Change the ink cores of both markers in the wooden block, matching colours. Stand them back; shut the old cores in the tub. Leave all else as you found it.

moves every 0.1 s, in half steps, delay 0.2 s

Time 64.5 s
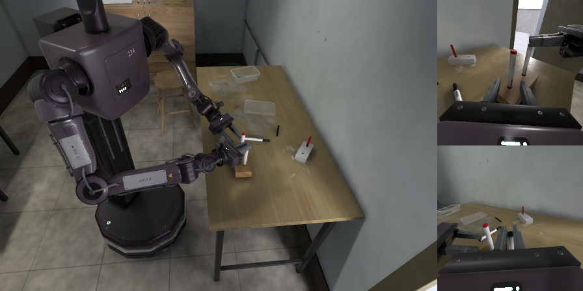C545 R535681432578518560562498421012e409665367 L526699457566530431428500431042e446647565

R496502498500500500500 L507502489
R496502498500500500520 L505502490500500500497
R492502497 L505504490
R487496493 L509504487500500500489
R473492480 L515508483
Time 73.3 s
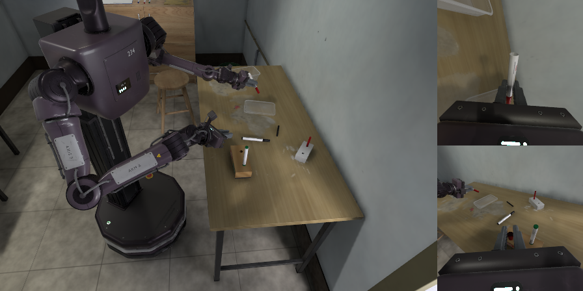C545 R515675439568547557564500423012e406659358 L560697576587539531545412485013e425655559

R481514485496504504500 L511508609473460488500
R479514485496506504500 L511508607475460488500
R479514485496506504500 L509508604477462487500
R481512485496504504500 L506506596479464487500
R485510489498504504500 L505504574483472489500
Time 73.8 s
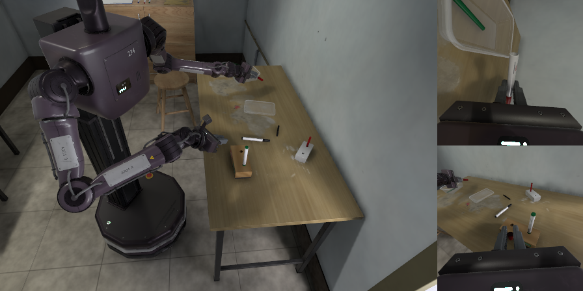C545 R510679435568552551560500420012e401659355 L564700606575541552534409523013e438660554

R489508493498502502500 L503500552489480493500
R494502496 L500498526496490496500
R496498498500500500500
hold
hold
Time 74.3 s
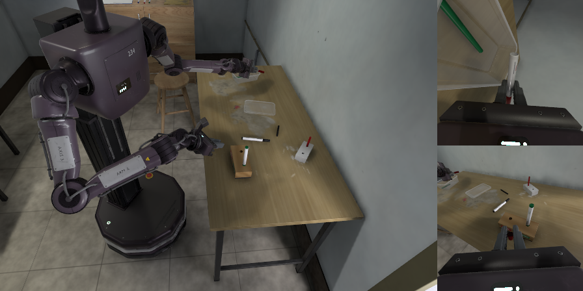C545 R507681433568554549559500419012e399659354 L565702621567543561521411539013e447660552

L500500500496496494500
L500502504489494489500
L498504506483490485500
L499506508479488481500
L499506508479486479500
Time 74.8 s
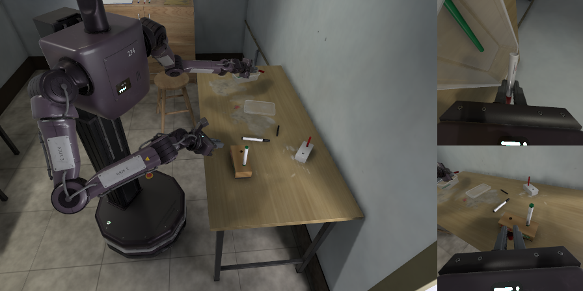C545 R507681433568554549558500419012e399659354 L565703622567542561515412545013e448662550

L499506508479486479500
L499506508477486480500
L497504510477488480500
L495500512476486478500
L493500513476486478500
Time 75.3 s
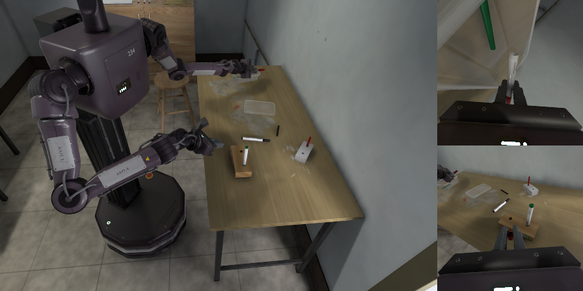C545 R507681433568554549558500419012e399659354 L566705625567542560492423563013e452664546

L493496513479486479500
L493492513479488479500
L491486515477488480500
L491482515477486480500
L491482513479486481500
